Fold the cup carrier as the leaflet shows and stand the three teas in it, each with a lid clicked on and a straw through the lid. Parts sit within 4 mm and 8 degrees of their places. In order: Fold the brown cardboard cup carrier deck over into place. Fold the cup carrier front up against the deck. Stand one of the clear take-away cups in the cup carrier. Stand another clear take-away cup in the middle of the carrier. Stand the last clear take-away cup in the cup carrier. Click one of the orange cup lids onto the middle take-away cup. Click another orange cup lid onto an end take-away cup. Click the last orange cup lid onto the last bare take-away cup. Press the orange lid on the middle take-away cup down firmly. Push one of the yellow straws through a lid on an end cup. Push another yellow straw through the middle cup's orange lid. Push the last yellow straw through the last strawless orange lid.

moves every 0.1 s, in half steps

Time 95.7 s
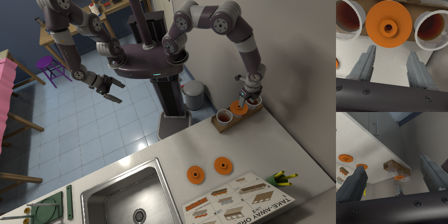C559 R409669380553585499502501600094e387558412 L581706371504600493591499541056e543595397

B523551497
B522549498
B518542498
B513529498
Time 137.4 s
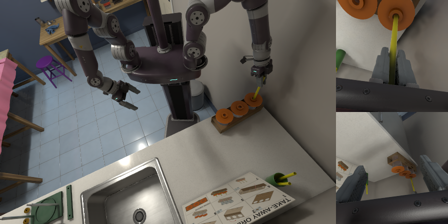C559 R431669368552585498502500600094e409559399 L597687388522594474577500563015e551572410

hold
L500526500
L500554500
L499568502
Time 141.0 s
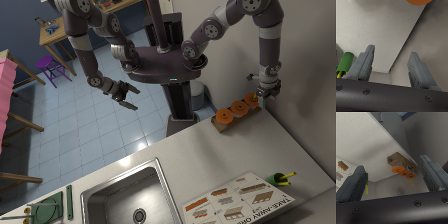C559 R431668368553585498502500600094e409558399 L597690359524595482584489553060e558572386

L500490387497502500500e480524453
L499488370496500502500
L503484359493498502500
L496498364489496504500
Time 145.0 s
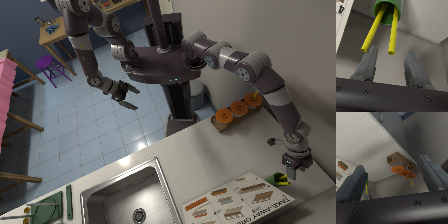C559 R431669367552585498502500600094e409559400 L605700277523585453583508555048e557615353

L495554496500500500497
L493556499500500500497
L493552502498500499497
L495532503498500499497
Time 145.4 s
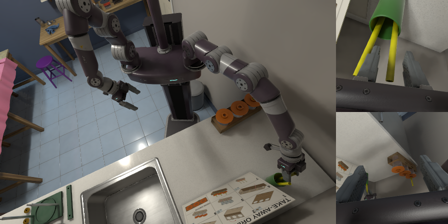C559 R431669367552585499502500600094e409559400 L605712276523585453583508555042e558626351

L497510503498500499497
L497496503497500500497
L497496503499500502497
L497496503500500500497
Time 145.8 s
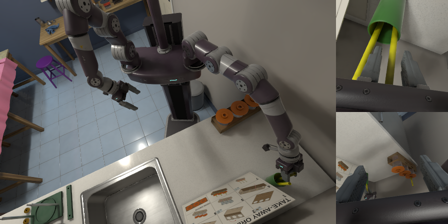C559 R431669367552585499502500600094e409559400 L604714276523585452583508555036e558627351

L497498503500500500497
hold
L500496503
hold
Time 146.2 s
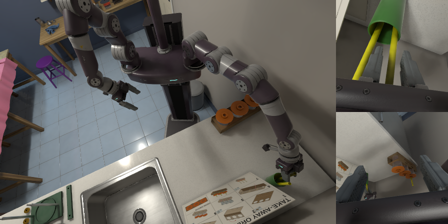C559 R431669367552585499502500600094e410559400 L604714276522585452583508555033e558627351

L497496503500500500497
hold
L497496503500500500497
hold
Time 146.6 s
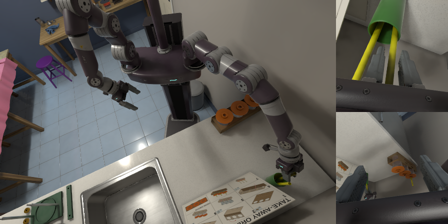C559 R431669367552585499502500600094e410559400 L604714276522585453583509555027e558627351

L499498502500500500497
hold
L497498503500500500497
hold
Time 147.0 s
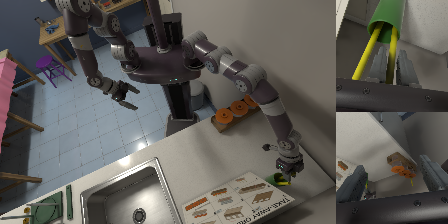C559 R431669367552585499502500600094e410559400 L605714276522585453583509555021e558627351

L499496504498500499497
hold
L497496503500500500497
hold
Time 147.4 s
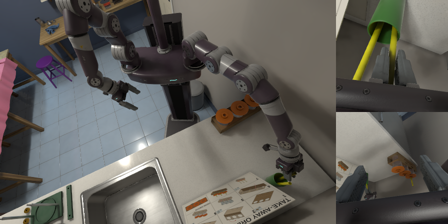C559 R431669367552585499502500600094e410559400 L605714276523585452583508555016e558626351

L499496502500500500497
hold
hold
L497498503
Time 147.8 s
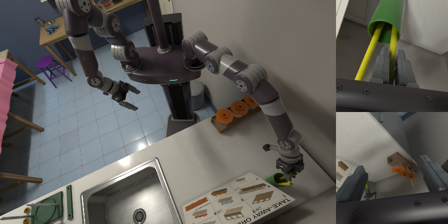C559 R431669367552585499502500600094e410559400 L605714276523585453583508555015e558627351

hold
hold
hold
hold
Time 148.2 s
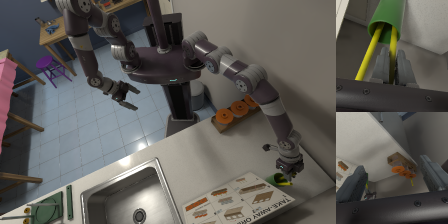C559 R431669367552585499502500600094e410559400 L605714276523585453583508555015e558627351

hold
L499496502
hold
hold
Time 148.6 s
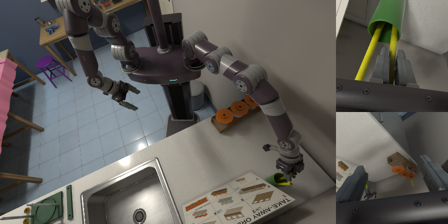C559 R431669367552585499502500600094e410559400 L605714276523585453583508555015e558627351

hold
L500470503
L502442504
L505422504
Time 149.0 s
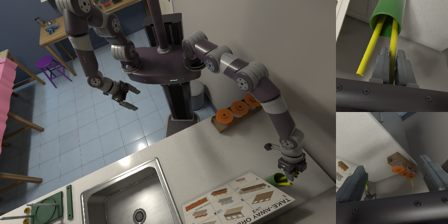C559 R431669367552585499502500600094e410559400 L605708276523585452583508555015e558622352

L505420507
L505414507
L503418505
L505422504
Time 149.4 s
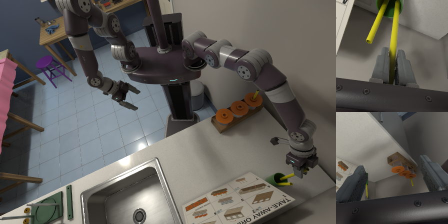C559 R431669368552585499502500600094e409559400 L606692277523585452583508555015e557610354

L503434503
L500460503
L499484504
hold
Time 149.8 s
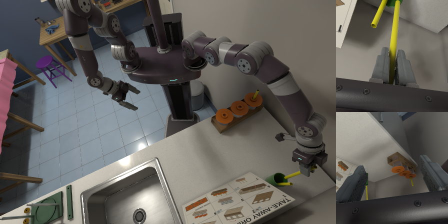C559 R431669367552585499502500600094e410559400 L607683277523585453583508555015e557606356

hold
L499482502
L497466503
L497458503
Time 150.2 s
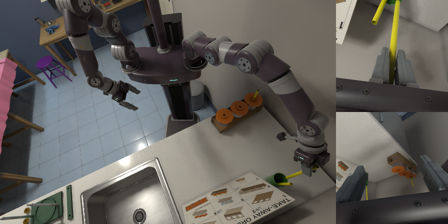C559 R431669367552585499502500600094e410559400 L607680277523585452583508555015e556604356

L497464503
L497478503
L497490503
hold
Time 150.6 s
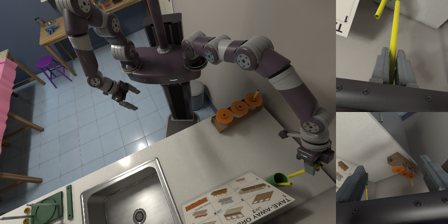C559 R431669367552585499502500600094e410559400 L607676277523585453583508555015e556602357

hold
B499499500
B495492500
B487480501
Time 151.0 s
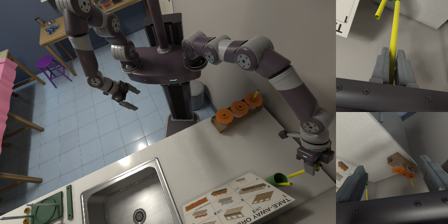C559 R430669368552585499502500600094e408559401 L607676277522585453583509555015e555601358

B481468502
B478464502
B481469501
B488481500
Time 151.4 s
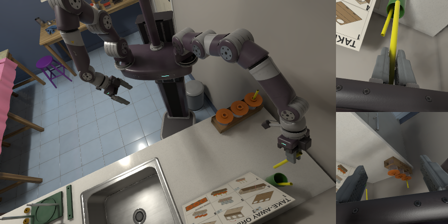C559 R416669379553585498502501600094e396559411 L593674289523585452583508555015e542600368

L512510492
hold
hold
hold
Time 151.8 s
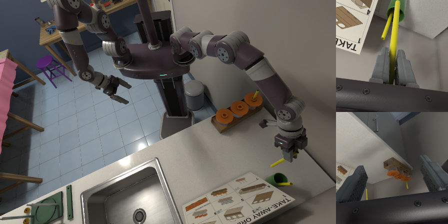C559 R417669378552585499502500600094e395559412 L594677288522585453583509555015e542602369

hold
hold
hold
hold
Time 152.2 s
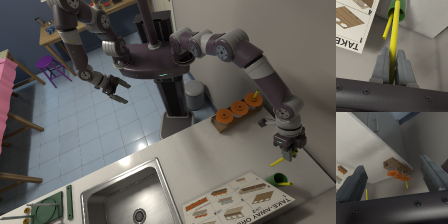C559 R415669380553585499502500600094e395559412 L592675290523585452583508555015e541601369

hold
hold
L487496534504506495500
L471492570509512492500
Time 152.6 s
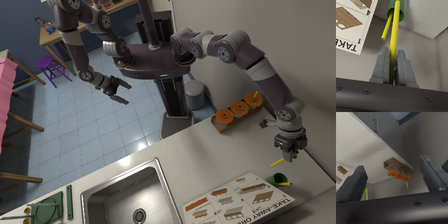C559 R417669378552585499502500600094e395559412 L593676290523585453584507554015e541599370

L459488602514516491500
L456492615516518488500
L456496621519520487500
L457498619519522490500
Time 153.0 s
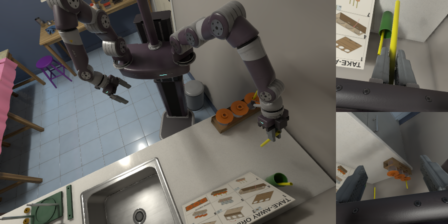C559 R416669379553585499502500600094e395559412 L584675312525588459590494543015e536582379

L456498621521522491500
L456498624521520491500
L455498625521520491500
L455498625521520491500
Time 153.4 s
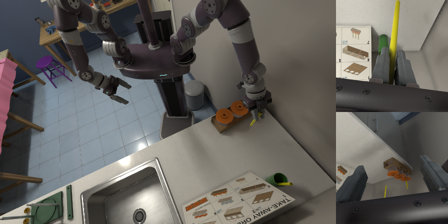C559 R416669379552585499502500600094e395559411 L574675337526591467595483528015e530570390

L456498624518518494500
L459500623517516496500
L461502625517514499500
L461502625517514499500
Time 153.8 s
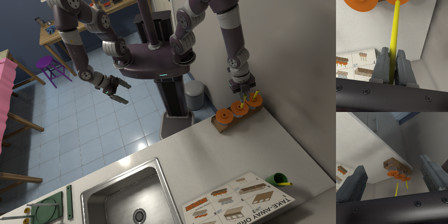C559 R416669379552585499502500600094e395559411 L565675361526593474596477514015e525562402

Re498500499 L462504626516510500500e473482561
L466504622514506502500
L475504592509502505500
L486502559499496507500
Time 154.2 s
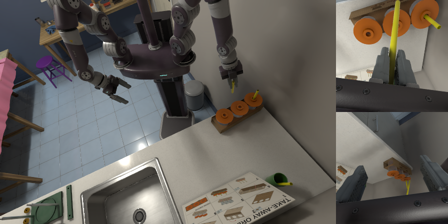C559 R416669379552585499502500600094e395559412 L558676383524595482597477507015e520558412

Re498498499 L494504540492494509500
L494506534489494509500
L491504532491492508500
L488506532491490508500
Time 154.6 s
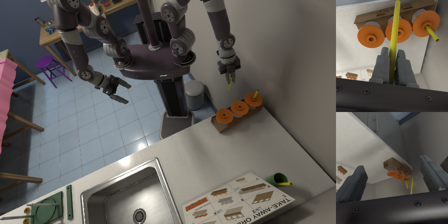C559 R416669379552585499502500600094e395559411 L556676390520595477598483513015e513562420

L491506532481484510500
L494508532472478510500e507508522
L498508530467474511500e527502518
L505510528465472507500e533510520
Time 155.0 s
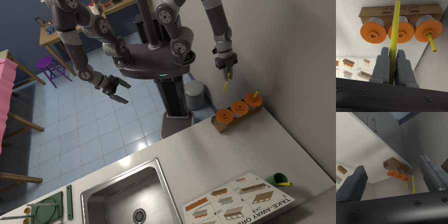C559 R416668379553585499502500600094e394558410 L555678397518591462595494529015e513564425

Re500504503 L509510523468476504500e523518522
L507502514482486500500e512510513
hold
hold
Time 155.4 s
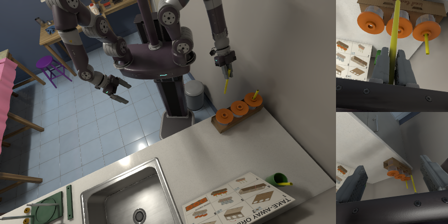C559 R416669379552585499502500600094e394558410 L556679400522584451591500541015e516567429

hold
hold
hold
L500502500
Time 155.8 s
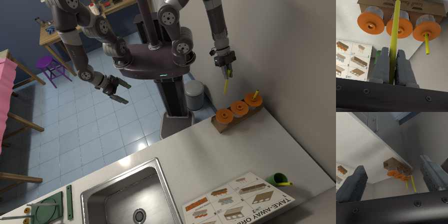C559 R416669379553585499502500600094e395558410 L556679400522585451591500541015e516567429

hold
hold
hold
L518500473502500501500e520500486
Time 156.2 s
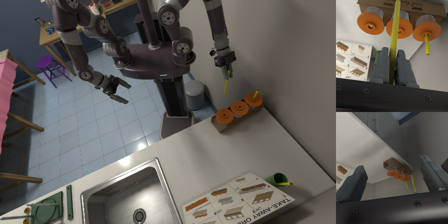C559 R416669379552585499502500600094e395558410 L556680400522585451591500541015e516567429

L540502445e538502472
L553502430e546510466
Re501500498 L556500427e543510463
L553500430
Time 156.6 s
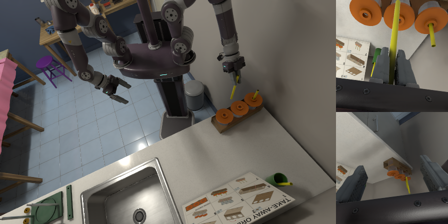C559 R416669379553585499502500600094e394558409 L566680387521585452591500540015e525568422

L547502437
L538504451
L527506463
L514504481
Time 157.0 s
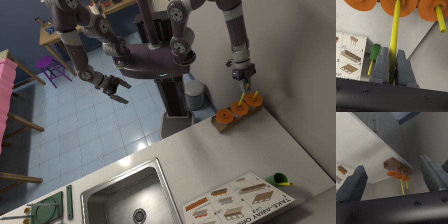C559 R416669379552585499502500600094e394558409 L574682376521585452591500540015e532571415

L505500494
hold
hold
hold
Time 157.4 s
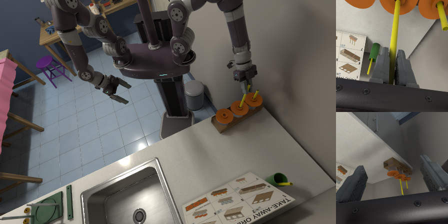C559 R416669379552585499502500600094e394558409 L575682375521585452591500541015e532572415

hold
L500498503
hold
hold
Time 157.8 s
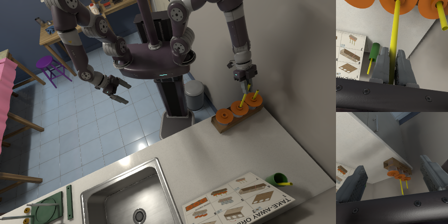C559 R416669379552585499502500600094e394558409 L575682375521585452591500541015e532572415

hold
L497508503
L497518503
L497524503
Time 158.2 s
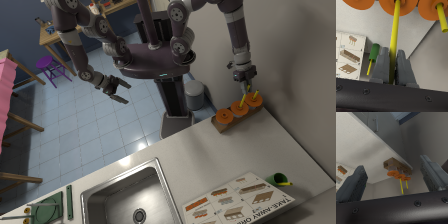C559 R416669379552585499502500600094e394558409 L575684375521585452591500540015e533574415

L499524502
L499514502
hold
hold
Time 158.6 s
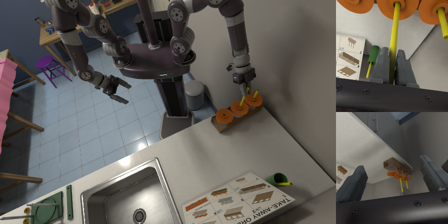C559 R416669379552585499502500600094e394558409 L575687375521585452591500541015e534576414

L497526503
L497554503
L499568502
L499570502
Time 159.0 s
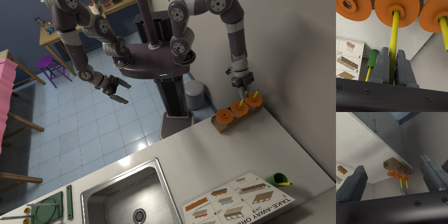C559 R416669379552585499502500600094e394558409 L575697375521585452591500540015e537584413

L497572503
L497568503
Re502500501 L497554503e500554500
L497540503e492542501
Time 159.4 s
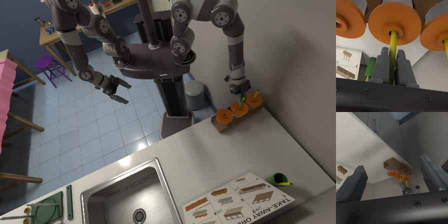C559 R416669379552585499502500600094e394558410 L575711375521585452592501540015e540597412

Re502504507 L497526503e492532503
L497518503e496520499
L499510502e498510499
L497508503500500500515e498506499
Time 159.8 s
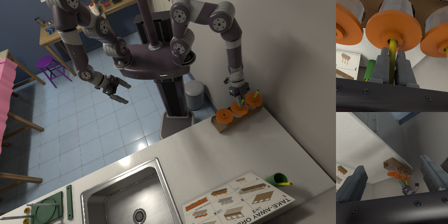C559 R416669379552585499502500600094e395559411 L575715375521585451591500540015e540601413

L499506502e500504497
Le500500497
hold
hold
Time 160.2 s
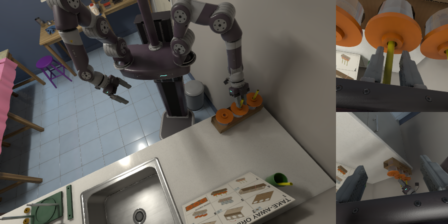C559 R416669379552585499502500600094e395559411 L575716375521585452591500540030e540602413

hold
hold
L499468502
L500438500
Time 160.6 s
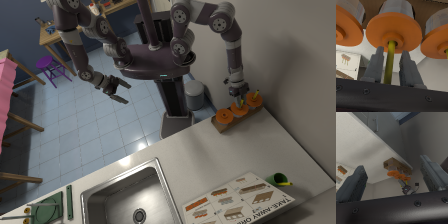C559 R416669379552585499502500600094e395559411 L575713375521585451591500540030e539600413

L500414500
L497406500
L497410500
L497428500
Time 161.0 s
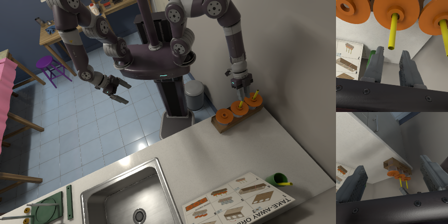C559 R416669379552585499502500600094e395559411 L575695375522585452591500541030e533585415

L500460500
L500484500
hold
hold
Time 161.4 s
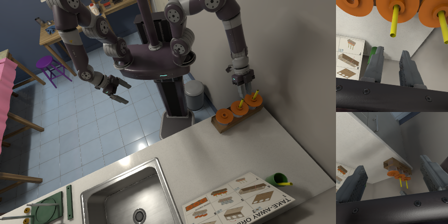C559 R416669379552585499502500600094e395559411 L575690375521585452591500540030e532580415

B500500499
B502500492
B505500478
B509500462
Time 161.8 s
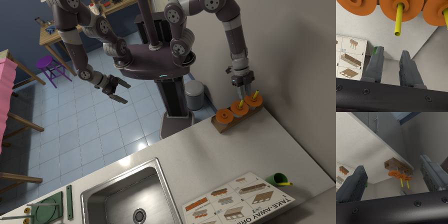C559 R414668380552585497505501600094e394559412 L573690371520585451593500538030e531580412

L497500497 B513500448
B515500437
B517500430
B518500426
